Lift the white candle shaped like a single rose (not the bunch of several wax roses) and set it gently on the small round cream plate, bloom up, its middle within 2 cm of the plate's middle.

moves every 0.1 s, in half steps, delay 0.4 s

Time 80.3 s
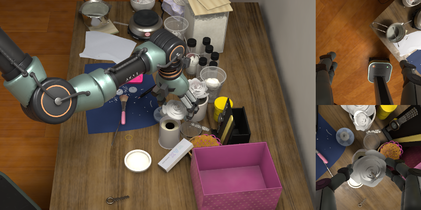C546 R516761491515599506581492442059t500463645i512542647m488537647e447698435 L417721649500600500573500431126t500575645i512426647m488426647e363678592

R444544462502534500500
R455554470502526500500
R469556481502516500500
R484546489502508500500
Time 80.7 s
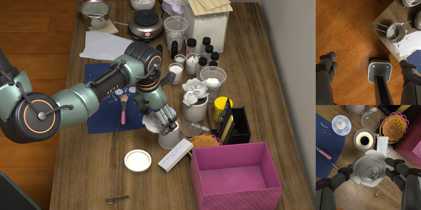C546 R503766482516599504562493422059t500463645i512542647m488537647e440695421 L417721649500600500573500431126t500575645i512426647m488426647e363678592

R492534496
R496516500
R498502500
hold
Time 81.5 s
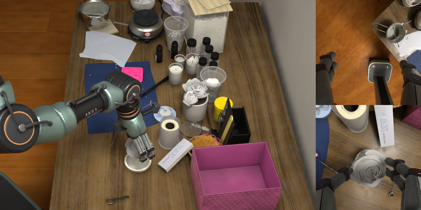C546 R496780477516599504551495414059t500463645i512542647m488537647e432699421 L417721649500600500573500431126t500575645i512426647m488426647e363678592

hold
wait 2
R498508500498502502500
R496522500
R496530502498500502500
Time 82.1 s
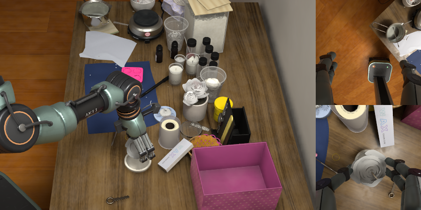C546 R496780477516599504551495414059t500463645i512542647m488537647e432699421 L417721649500600500573500431126t500575645i512426647m488426647e363678592

R498530502
R498522500500500502500
R496516500500500502500
R498512500
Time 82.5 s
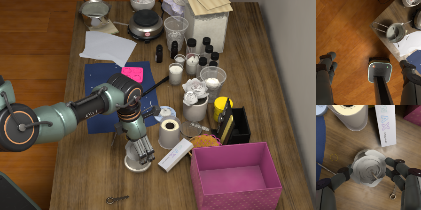C546 R496786477515599502550494414059t500463645i512542647m488537647e431702425 L417721649500600500573500431126t500575645i512426647m488426647e363678592

R498510500
hold
hold
hold
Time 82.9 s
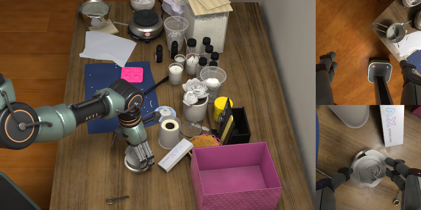C546 R496789477513599502550495414059t500463645i512542647m488537647e431704428 L417721649500600500573500431126t500575645i512426647m488426647e363678592

R498498498t500502500i500497500m500497500
Rt500501500i500499500m500499500
Rt500498500i500502500m500502500
Rt500497500i500503500m500503500
Rt500496500i500504500m500504500
Rt500490500i500508500m500508500
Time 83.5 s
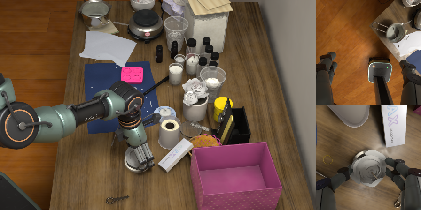C546 R496790477514599502550495414061t500462645i512542647m488538647e431704428 L417721649500600500573500431126t500575645i512426647m488426647e363678592

Rt500488500m500510500
Rt500491500i500504500
hold
Ri500499500
R498492500
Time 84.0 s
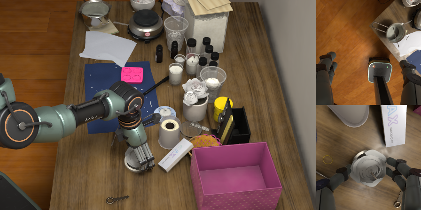C546 R496790477514599502550495414072t500456645i512548647m488543647e431704428 L417721649500600500573500431126t500575645i512426647m488426647e363678592

R498482500
R498468500
R496456500
R496442498
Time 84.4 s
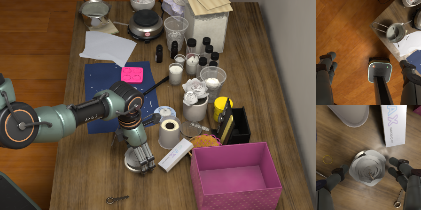C546 R496790477514599502550495414083t500450645i512550647m488549647e431704428 L417721649500600500573500431126t500575645i512426647m488426647e363678592

R492430498
R490426498
R488428497
R490442500500500502500
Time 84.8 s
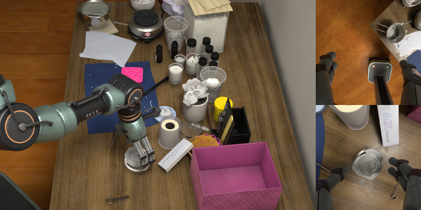C546 R496781477514599502550495414083t500450645i512550647m488549647e433700423 L417721649500600500573500431126t500575645i512426647m488426647e363678592

R492454500
R494470500
hold
hold
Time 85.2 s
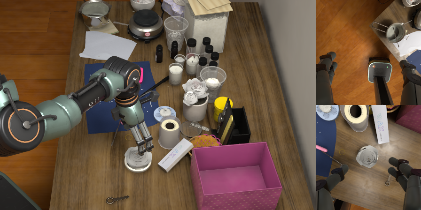C546 R494766477513599502550495414083t500450645i512550647m488549647e438691414 L417721649500600500573500431126t500575645i512426647m488426647e363678592

hold
hold
hold
hold
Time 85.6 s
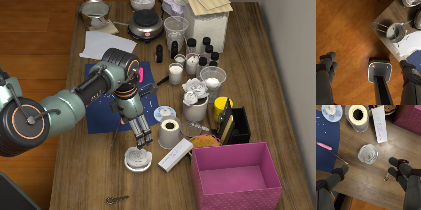C546 R493763477513599502550495414083t500450645i512550647m488549647e440688412 L417721649500600500573500431126t500575645i512426647m488426647e363678592

hold
hold
hold
hold
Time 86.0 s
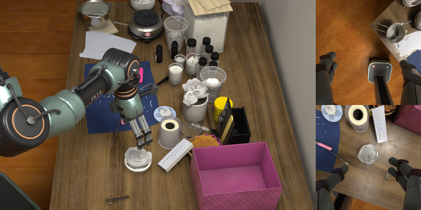C546 R493763477513599502550495414083t500450645i512550647m488549647e440688413 L417721649500600500573500431126t500575645i512426647m488426647e363678592

hold
hold
